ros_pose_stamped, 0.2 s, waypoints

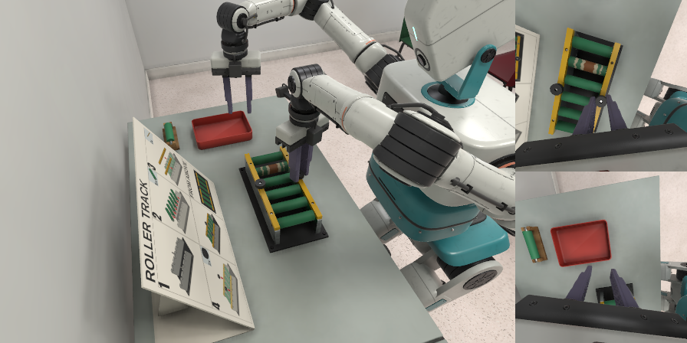R 443 -342 933, 0 1 -100, -96 26 0, 44. L 347 -80 887, 0 0 -100, -90 -44 0, 25. Base. Camera 588 497 1495, -16 -70 -70, -97 25 -3
right_pose: {position: {x: 0.4431, y: -0.3419, z: 0.9332}, orientation: {x: -0.606, y: 0.795, z: 0.003, w: 0.000}}
right_gripper: {position: 0.0440}
left_pose: {position: {x: 0.3471, y: -0.0799, z: 0.8873}, orientation: {x: -0.850, y: 0.527, z: 0.001, w: 0.001}}
left_gripper: {position: 0.0246}
base: {forward: 0.0000, left: 0.0000, turn_left: 0.000}

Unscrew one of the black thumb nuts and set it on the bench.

right_pose: {position: {x: 0.4428, y: -0.3416, z: 0.9329}, orientation: {x: -0.606, y: 0.795, z: 0.003, w: 0.000}}
left_pose: {position: {x: 0.3475, y: -0.0800, z: 0.8864}, orientation: {x: -0.951, y: 0.310, z: 0.001, w: 0.001}}
left_gripper: {position: 0.0002}
base: {forward: -0.0006, left: 0.0001, turn_left: 0.000}
